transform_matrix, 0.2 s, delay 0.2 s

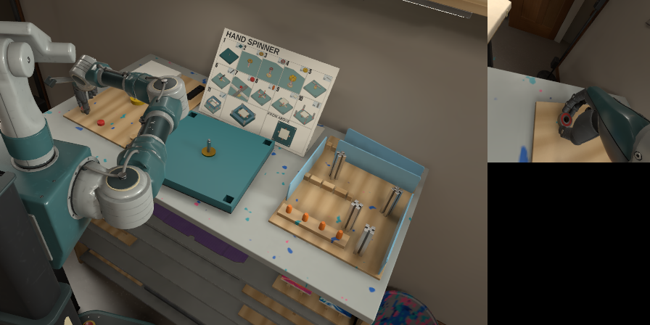R 589 243 874, 0 0 -100, 77 64 0, 24, tips 15 24 125, 24 64 126, 6 64 125, -10 40 65, -21 39 59. Base. Camera -406 -443 1708, 72 9 -68, 20 -98 9
matrix: -0.642 0.767 0.003 0.589 0.767 0.642 0.003 0.243 0.001 0.004 -1.000 0.874; gripper: 0.024; thumb: 0.015 0.024 0.125; index: 0.024 0.064 0.126; middle: 0.006 0.064 0.125; ring: -0.010 0.040 0.065; little: -0.021 0.039 0.059
base: 0.000 0.000 0.000

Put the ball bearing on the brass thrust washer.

matrix: -0.642 0.767 0.005 0.587 0.767 0.642 0.004 0.232 0.000 0.006 -1.000 0.891; gripper: 0.008; thumb: 0.016 0.043 0.120; index: 0.023 0.055 0.123; middle: 0.006 0.058 0.123; ring: -0.010 0.040 0.061; little: -0.020 0.040 0.055
